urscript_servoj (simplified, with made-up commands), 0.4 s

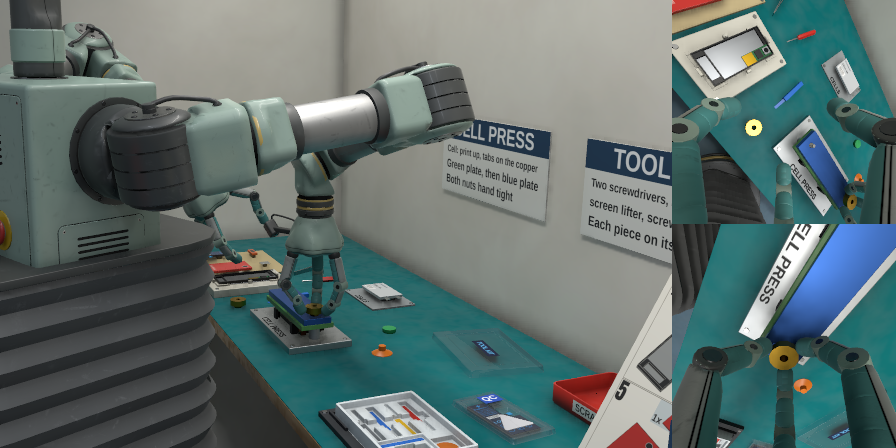R joints 101 25 -115 113 -111 80 -94, 432 -91 869, 0 0 -100, 92 -38 0, 28, tips 0 -22 147, 19 11 147, -19 12 147. L joints 113 36 -128 139 -160 78 71, 478 146 935, 61 -10 -79, 71 -38 60, 93, tips 0 55 147, 48 -27 147, -47 -28 147. Torso joints 334. Base. Camera -510 -985 1290, 73 65 -22, 67 -74 1
right: servoj([1.7658, 0.4361, -2.0035, 1.9795, -1.9446, 1.3970, -1.6441])
right: rq_move(204)
right: set_thumb([0.000, -0.022, 0.147])
right: set_index([0.019, 0.011, 0.147])
right: set_middle([-0.019, 0.012, 0.147])
left: servoj([1.9731, 0.6248, -2.2379, 2.4187, -2.7967, 1.3649, 1.2411])
left: rq_move(87)
left: set_thumb([0.000, 0.055, 0.147])
left: set_index([0.048, -0.027, 0.147])
left: set_middle([-0.047, -0.028, 0.147])
set_torso([0.334])
set_base([0.000, 0.000, 0.0000])

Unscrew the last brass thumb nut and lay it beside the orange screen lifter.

right: servoj([1.6787, 0.4668, -1.8869, 1.9776, -2.0382, 1.5308, -0.6661])
right: rq_move(189)
right: set_thumb([0.000, -0.026, 0.147])
right: set_index([0.022, 0.013, 0.146])
right: set_middle([-0.023, 0.013, 0.147])
left: rq_move(86)
